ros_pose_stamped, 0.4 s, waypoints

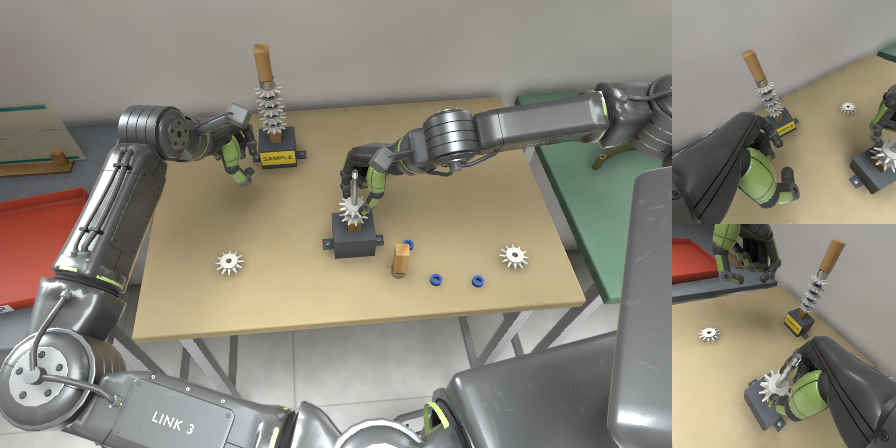R 472 123 133, -13 30 -94, 93 37 -1, 17, tips 15 24 125, 15 69 126, 7 43 73, -10 41 65, -22 39 59. L 545 279 185, -9 -33 -94, -97 25 0, 18, tips 17 -24 107, 17 -70 108, 6 -43 74, -10 -40 66, -21 -39 59. Base. Camera -2 261 767, 56 -12 -82, -24 -97 -2
right_pose: {position: {x: 0.4719, y: 0.1227, z: 0.1333}, orientation: {x: -0.552, y: -0.817, z: -0.091, w: 0.141}}
right_gripper: {position: 0.0171}
right_thumb: {thumb_x: 0.0152, thumb_y: 0.0239, thumb_z: 0.1247}
right_index: {index_x: 0.0155, index_y: 0.0685, index_z: 0.1257}
right_middle: {middle_x: 0.0065, middle_y: 0.0434, middle_z: 0.0730}
right_ring: {ring_x: -0.0099, ring_y: 0.0407, ring_z: 0.0650}
right_little: {little_x: -0.0216, little_y: 0.0391, little_z: 0.0589}
left_pose: {position: {x: 0.5448, y: 0.2791, z: 0.1847}, orientation: {x: 0.602, y: -0.779, z: 0.107, w: 0.138}}
left_gripper: {position: 0.0176}
left_thumb: {thumb_x: 0.0168, thumb_y: -0.0239, thumb_z: 0.1067}
left_index: {index_x: 0.0168, index_y: -0.0698, index_z: 0.1082}
left_middle: {middle_x: 0.0063, middle_y: -0.0433, middle_z: 0.0741}
left_ring: {ring_x: -0.0099, ring_y: -0.0400, ring_z: 0.0658}
left_little: {little_x: -0.0214, little_y: -0.0390, little_z: 0.0593}
base: {forward: 0.0000, left: 0.0000, turn_left: 0.000}

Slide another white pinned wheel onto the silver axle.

right_pose: {position: {x: 0.4717, y: 0.1227, z: 0.1333}, orientation: {x: -0.552, y: -0.817, z: -0.091, w: 0.141}}
right_gripper: {position: 0.0622}
right_thumb: {thumb_x: 0.0152, thumb_y: -0.0078, thumb_z: 0.1244}
right_index: {index_x: 0.0146, index_y: 0.1021, index_z: 0.1246}
right_middle: {middle_x: 0.0065, middle_y: 0.0435, middle_z: 0.0741}
right_ring: {ring_x: -0.0099, ring_y: 0.0407, ring_z: 0.0660}
right_little: {little_x: -0.0214, little_y: 0.0391, little_z: 0.0589}
left_pose: {position: {x: 0.5448, y: 0.2788, z: 0.1848}, orientation: {x: 0.602, y: -0.779, z: 0.107, w: 0.139}}
left_gripper: {position: 0.0181}
left_thumb: {thumb_x: 0.0165, thumb_y: -0.0236, thumb_z: 0.1069}
left_index: {index_x: 0.0164, index_y: -0.0697, index_z: 0.1082}
left_middle: {middle_x: 0.0063, middle_y: -0.0433, middle_z: 0.0742}
left_ring: {ring_x: -0.0099, ring_y: -0.0399, ring_z: 0.0659}
left_little: {little_x: -0.0206, little_y: -0.0390, little_z: 0.0594}
